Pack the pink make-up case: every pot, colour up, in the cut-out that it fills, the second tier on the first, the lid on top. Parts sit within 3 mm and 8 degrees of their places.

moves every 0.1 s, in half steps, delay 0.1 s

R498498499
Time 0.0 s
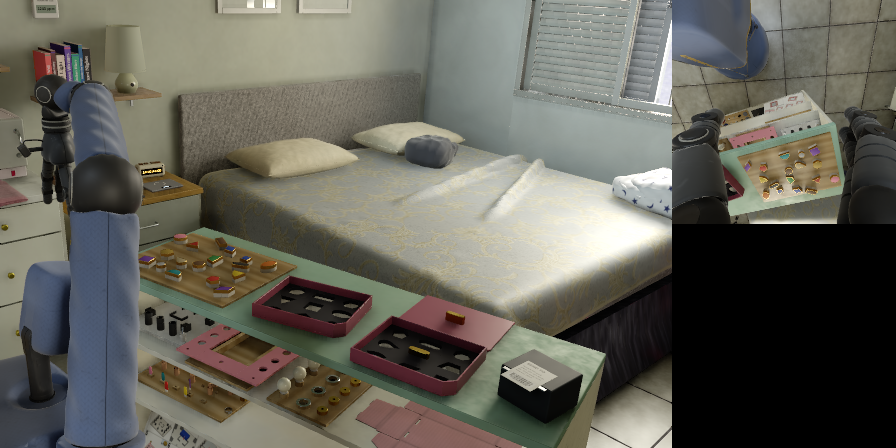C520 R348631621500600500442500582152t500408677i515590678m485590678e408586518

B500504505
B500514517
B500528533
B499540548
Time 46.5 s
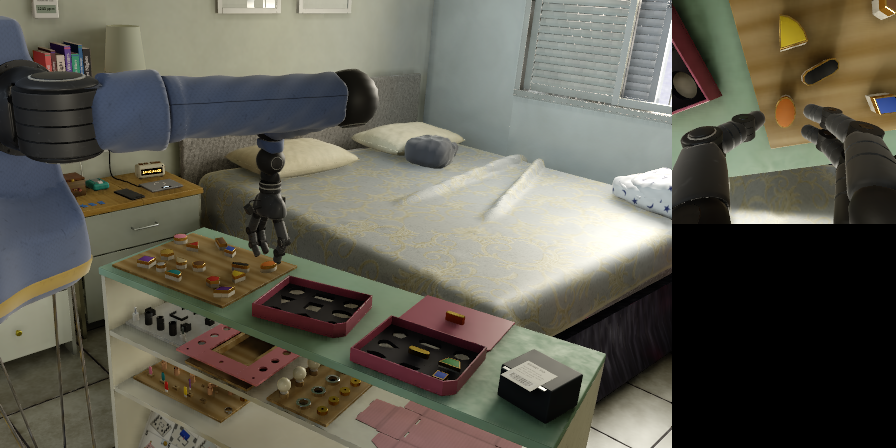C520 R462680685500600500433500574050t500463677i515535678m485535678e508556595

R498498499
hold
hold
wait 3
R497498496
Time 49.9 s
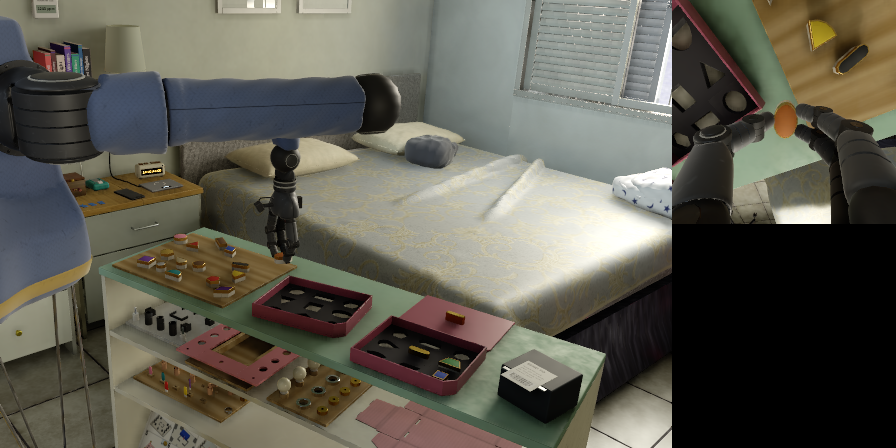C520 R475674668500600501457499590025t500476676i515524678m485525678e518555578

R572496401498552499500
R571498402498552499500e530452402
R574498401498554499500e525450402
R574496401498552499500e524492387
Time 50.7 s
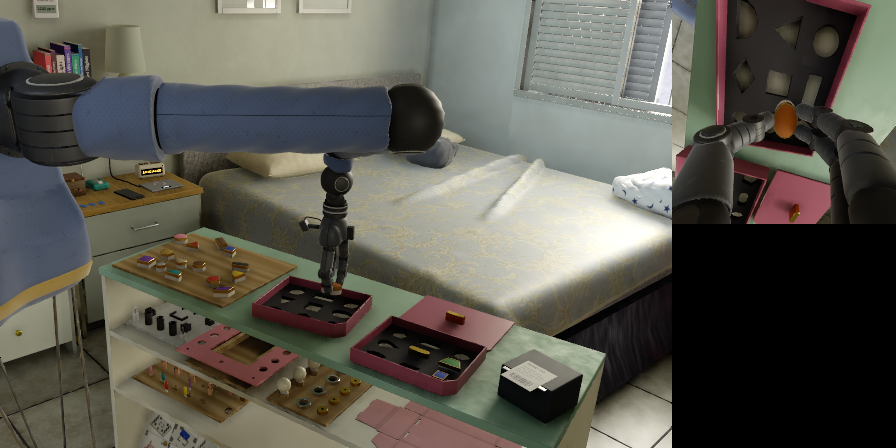C520 R509676625499600500534500594025t500476676i515524678m485525678e531553526

R524510465498518499500
R511508481498510499500
R501502494
hold
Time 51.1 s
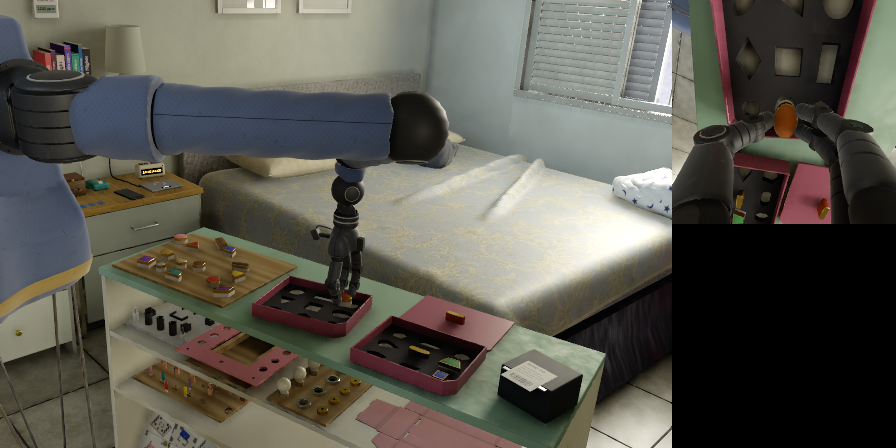C520 R512678620500600500543500590025t500476676i515524678m485525678e531554522

R497498501
R498498499
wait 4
R496496500
R495496502
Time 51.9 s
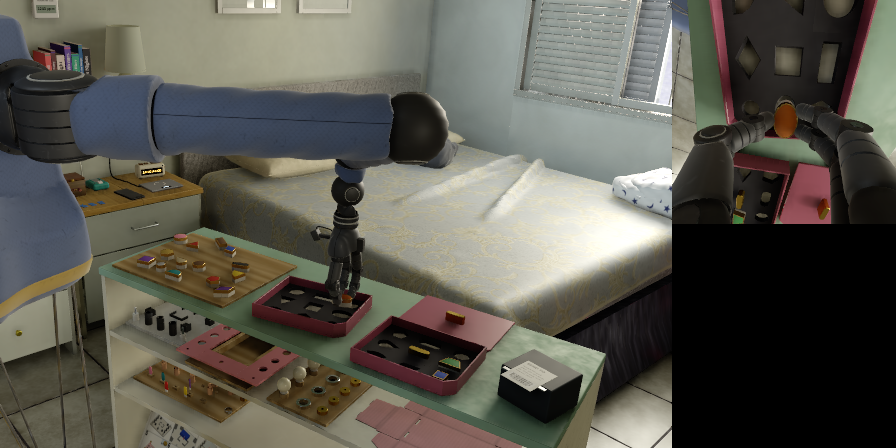C520 R512679620500600500543500590025t500476676i515524678m485525678e531554522

hold
hold
hold
R501508498t500508497i500493498m500494498
R501520498t500506498i500494498m500495498
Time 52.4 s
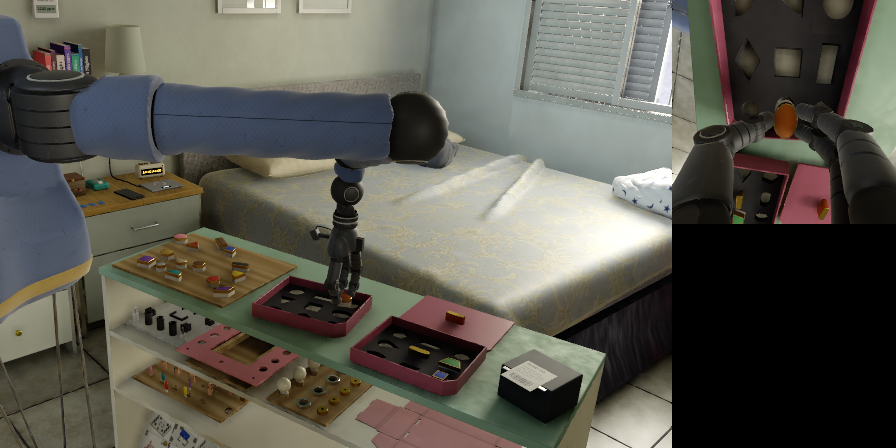C520 R512678621500600500543500590025t500476676i515524678m485525678e531554522

R500526500i500495499m500496499
R500524500t500505499i500496499
R498518499501502498500
R497512498t500504499m500496499
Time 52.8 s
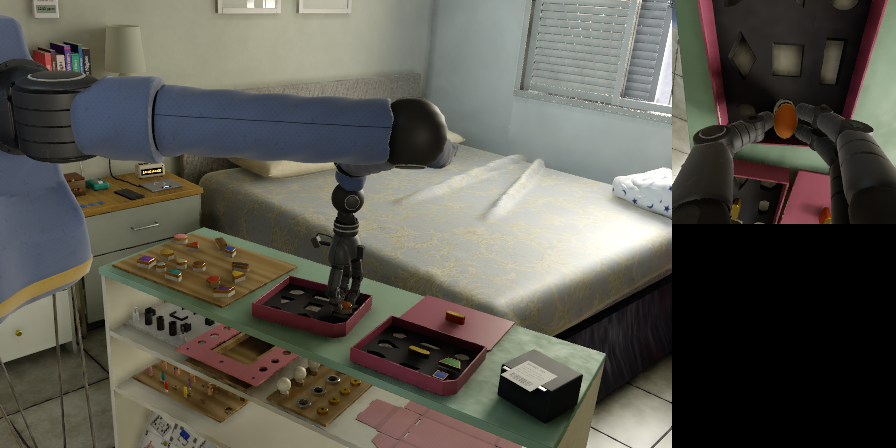C520 R513684621500600499543501590026t500476677i515524678m485525678e531556523

R497506498m500497499
R498504499
Ri500497499
R497498501
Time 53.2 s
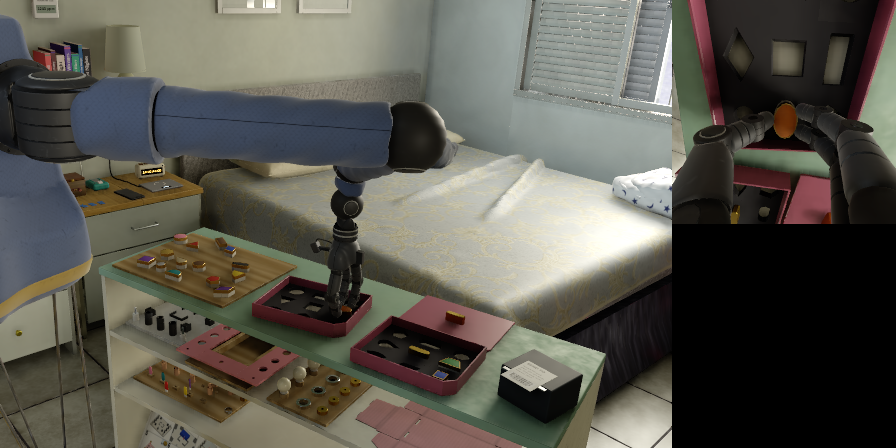C520 R513687620500600500543500590026t500476677i515524678m485525678e531558523

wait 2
Rt500502500i500499500m500499500
R497496498t500501500i500499500m500500501
Rt500498500i500502500m500502500
R497496501t500497500i500503500m500503500
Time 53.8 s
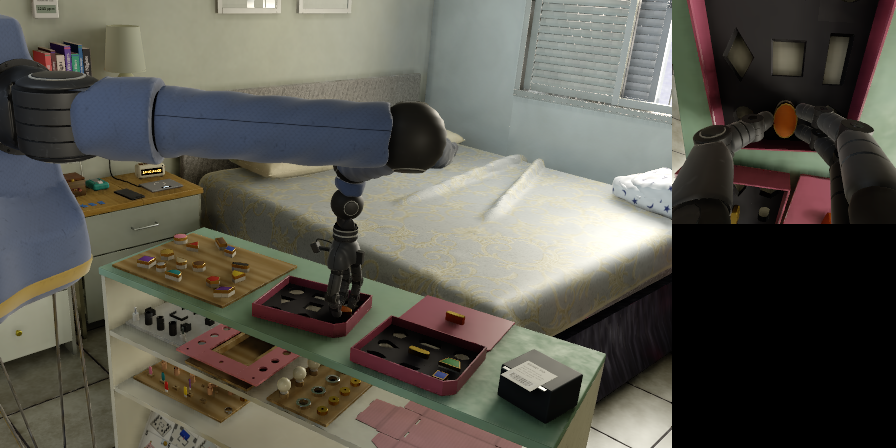C520 R513687620500600500543500590028t500475677i515524678m485526678e531558523

R497494501t500496500i500504500m500504500
R498492499t500495500i500504500m500504500
R497482498m500501500
R496470500
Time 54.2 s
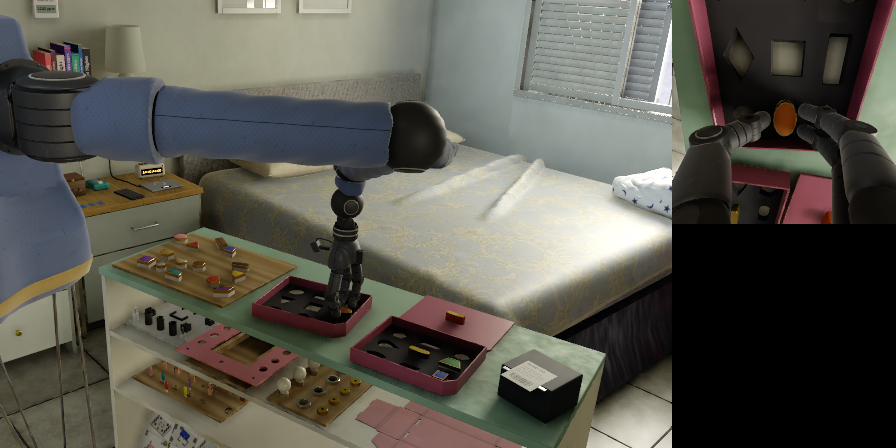C520 R513686620500600500543500590037t500470677i515528678m485530678e531558523

R497464501e500482496
R498466499
R498478499t500501500
hold
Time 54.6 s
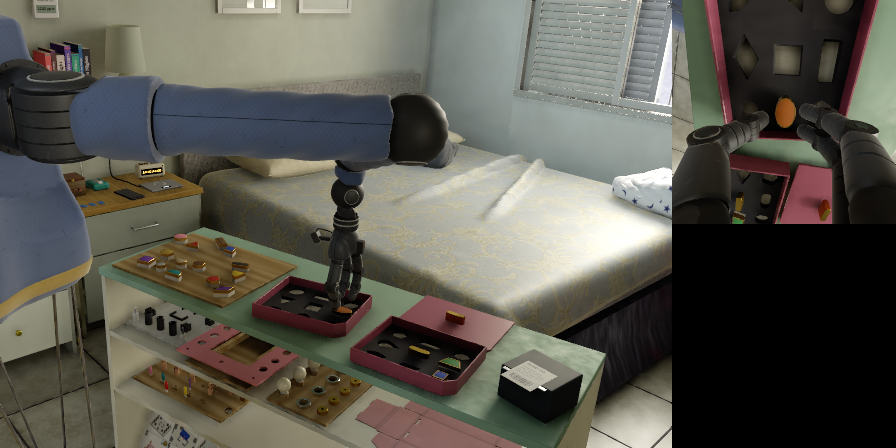C520 R513679620500600500543500590038t500468677i515529678m485529678e532554522

Rt500501499
hold
R495496502500498500500t500497500i500503500m500503500
R481494505500494500500t500495500i500504500m500504500
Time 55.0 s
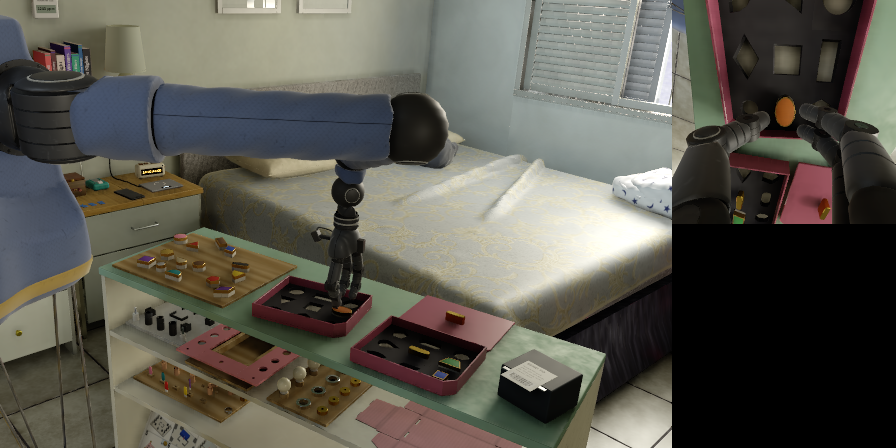C520 R513679621500600500543500590038t500469677i515530678m485530678e532554522

R464490514500490500500t500496500
R444486521500486500500
R429484529500480500500
R408484538500474500500e495492562
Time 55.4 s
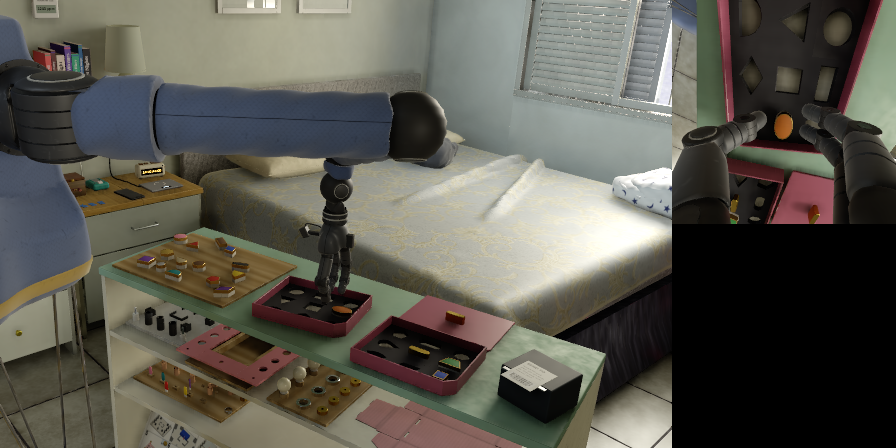C520 R504677624500600500535500594045t500465677i515533678m485533678e531554526

R394488546500470500500e493490578
R387492549500468500500e486500591
R387496546499466502500e484504590
R388496545499466502500e481502590
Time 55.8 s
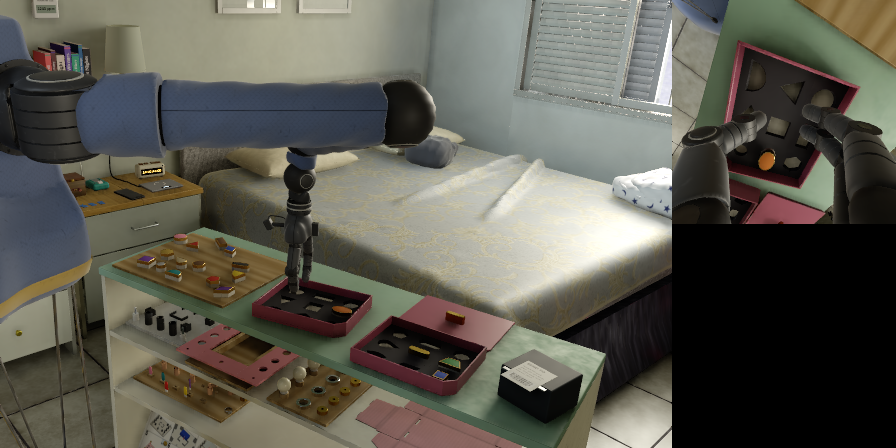C520 R482676634501600500513500599046t500465677i515533678m485533678e529552543

R387494546502468501500e474502595
R387498546500468500500e469508600
R387498546499466502500e464508601
R388500547499468502500e459504601
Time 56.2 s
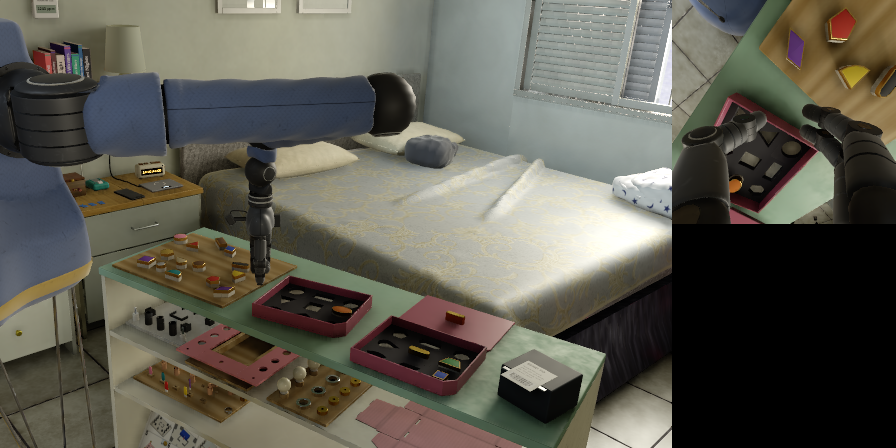C520 R454676645500600499485501599046t500465677i515533678m485533678e521553571

R391504547502468501500
R402512539502472501500
R420512533502476501500
R441514524500482500500e470512554
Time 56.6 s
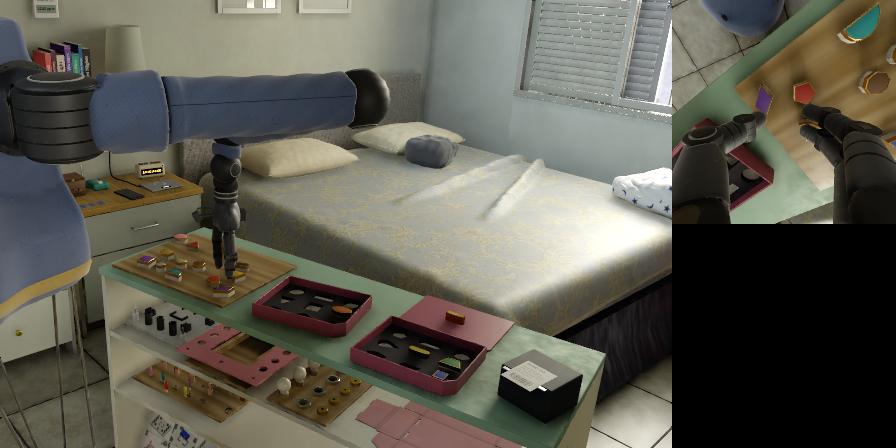C520 R434678654500600500464500593046t500465677i515533678m485533678e511555590

R456512517500488500500
R475508509
R490504501
R498500499
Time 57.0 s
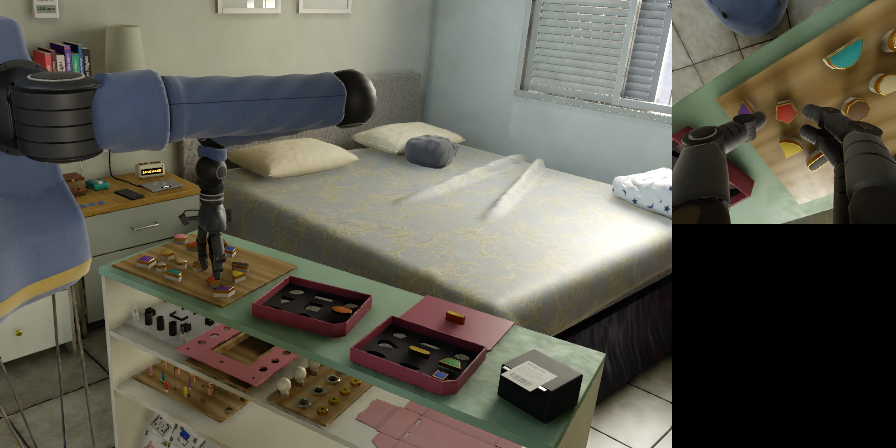C520 R428680656501600500459501591046t500465677i515533678m485533678e508556596

hold
hold
hold
R497510501500496500500t500505500i500494500m500494500
R497520501500492500500
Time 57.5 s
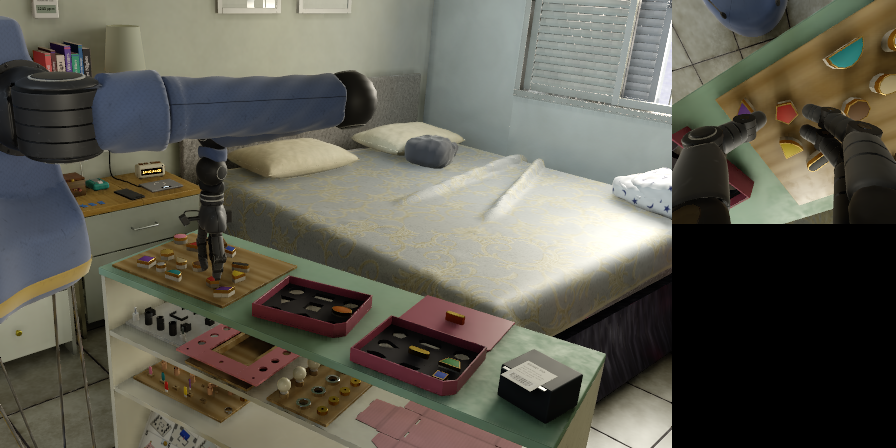C520 R428681657500600500459500591046t500465677i515533678m485533678e508557596

R497524501t500505500i500494500
R497522501t500505500i500494500m500494500
R498518499t500505500i500494500m500494500
R498510499t500505500i500494500m500494500
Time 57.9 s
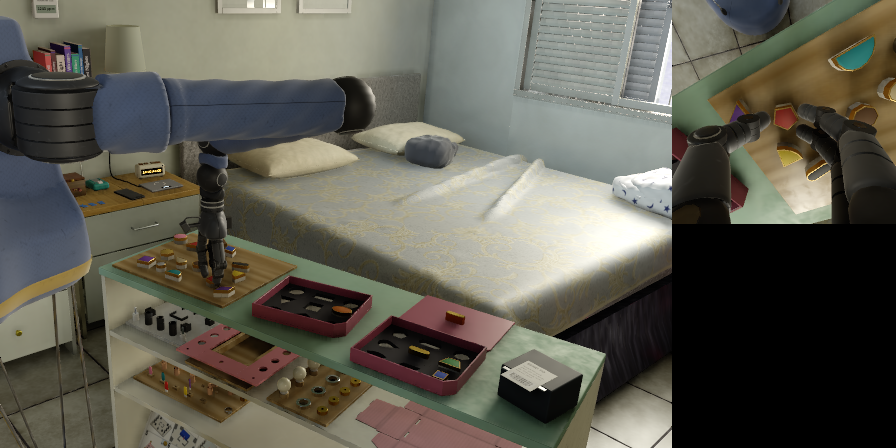C520 R428686657500600500456500590033t500471677i515526678m485527678e507560597

Rt500505500i500494500m500494500
Rt500505500i500494500m500494500
Rt500502499i500498499m500498499
Rt500505498i500496498m500496498
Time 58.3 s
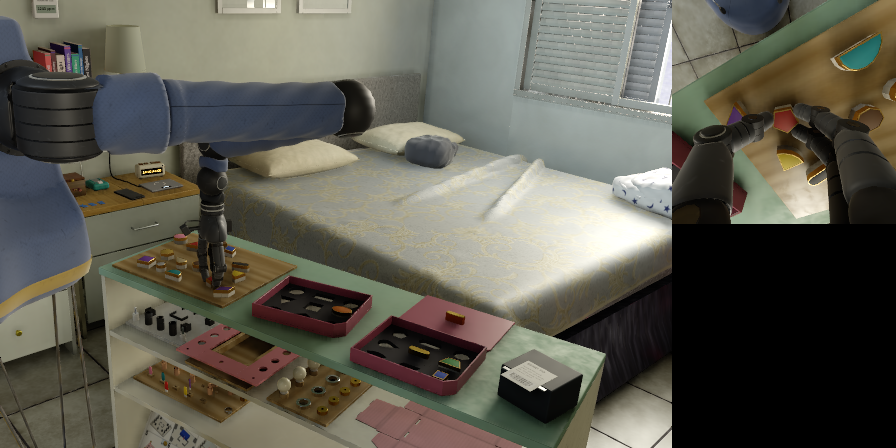C520 R428687657500600500456500590023t500475677i515521678m485521678e507561597

Rt500509496i500493497m500494497
Rt500510496i500492497m500493497
Rt500510497m500493498
hold
R497496501
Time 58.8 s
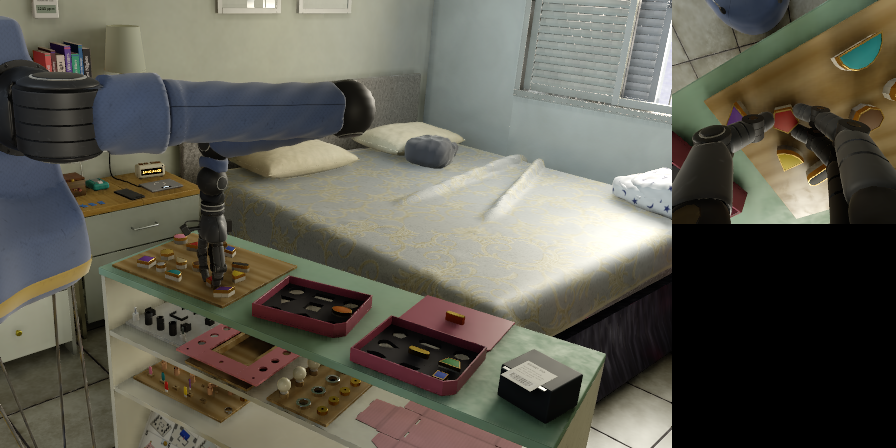C520 R428687657500600500456500590022t500476676i515521678m485521678e507561597

R497484501
R499468497
R512452491500498500500e516464479
R529444484
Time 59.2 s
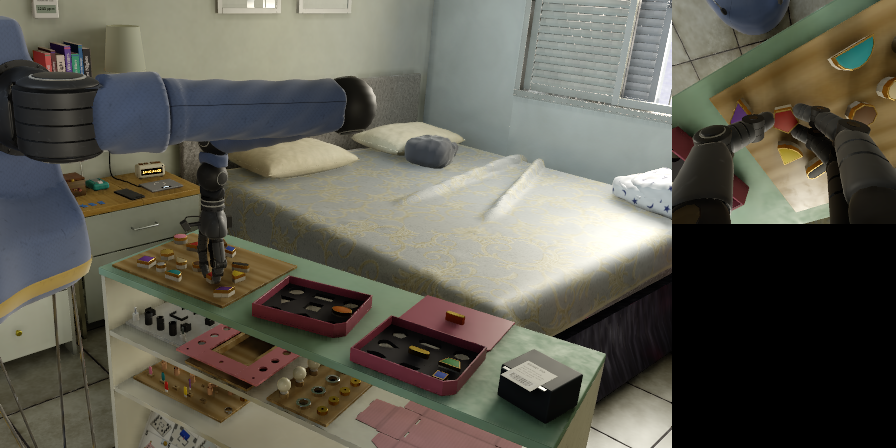C520 R429682656500600500456500590022t500476676i515521678m485521678e509557595

R550450473502496501500
R566464464503496499500
R586480454503494499500e549482404
R600490448503494499500e551488389
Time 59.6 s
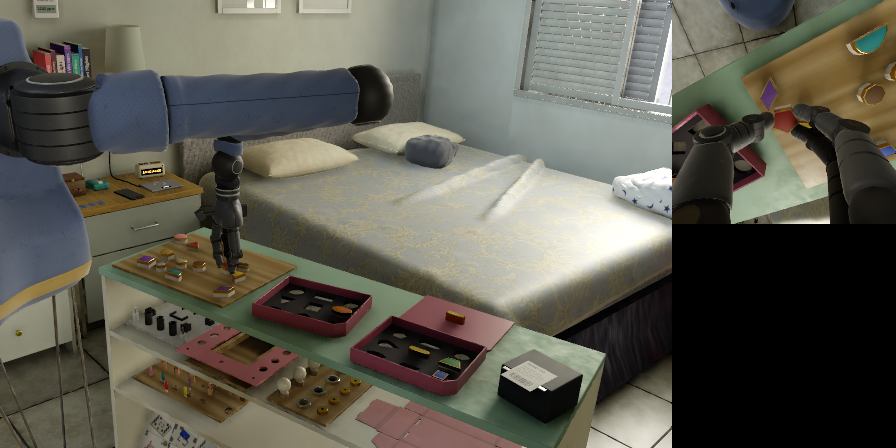C520 R441674650500600502453498588022t500476676i515521678m485521678e515552584

R607496445503494499500e551494377
R606498442503494499500e542502377
R607498445503492499500e537500376
R604498446503492499500e530502377
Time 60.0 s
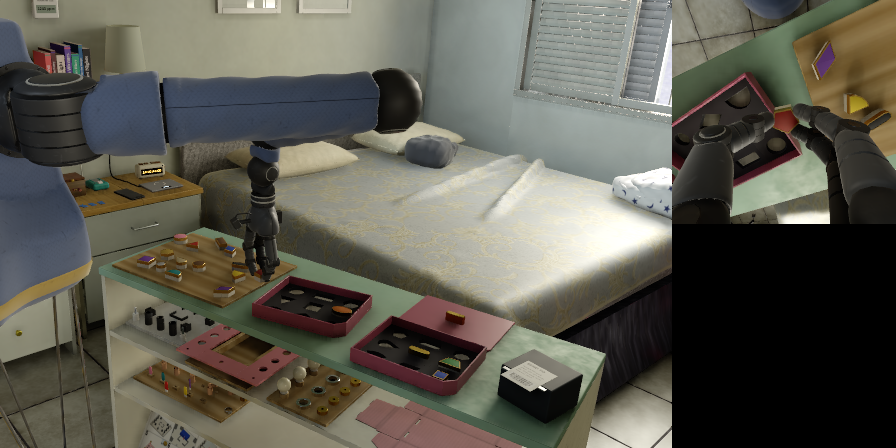C520 R465674638500600504449496586022t500476676i515521678m485521678e525550559

R607496445503494499500e522496384
R607500441501494498500
R606492447504494497500
R605500444503492499500e506508391
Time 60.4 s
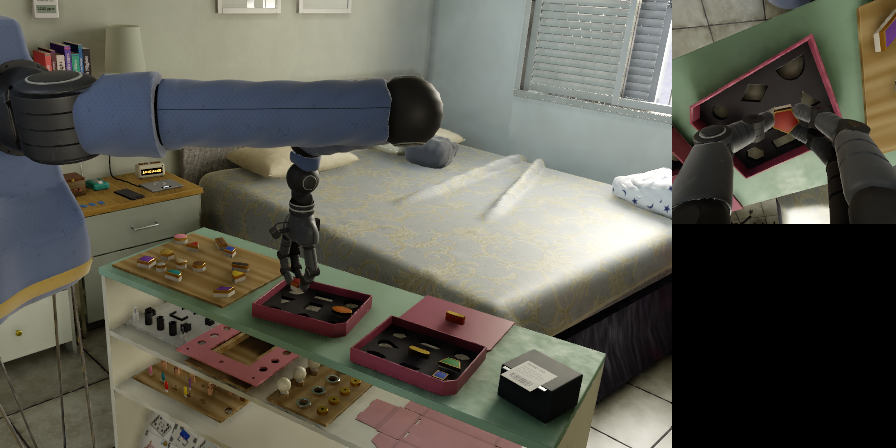C520 R492674625500600507444494582022t500476676i515521678m485521678e531550527

R607498445503492499500e502506394
R607496445503494499500e499506401
R605496444503494499500e495502410
R607498445504494497500e492504420
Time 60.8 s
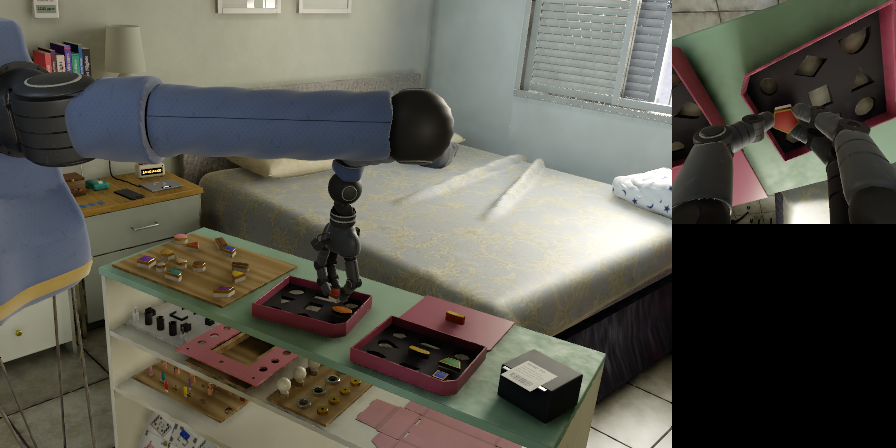C520 R516674613499600509439492579022t500476676i515521678m485521678e531550505

R607502445504494497500e491508426
R604506446503494499500e492510433
R592508451503494499500e492510449
R575512460503494499500e494510467
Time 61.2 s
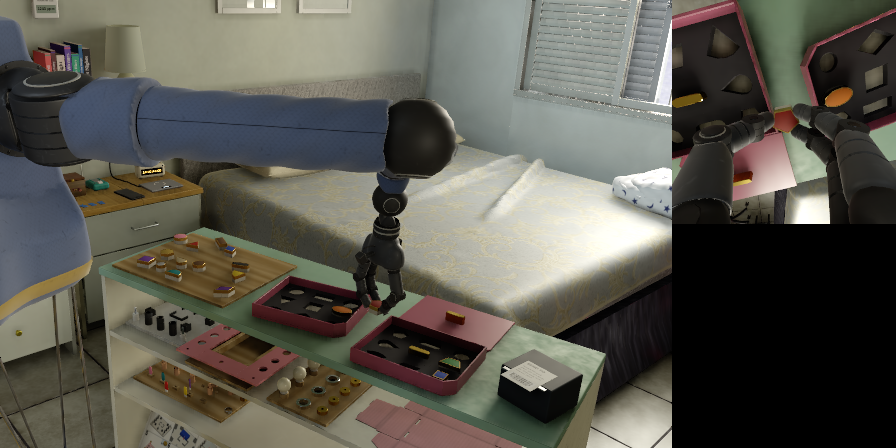C520 R539675602498599511435490576022t500476676i515521678m485521678e529552491

R553512470e497508477
R536510481501498498500
R518508489
R505504496
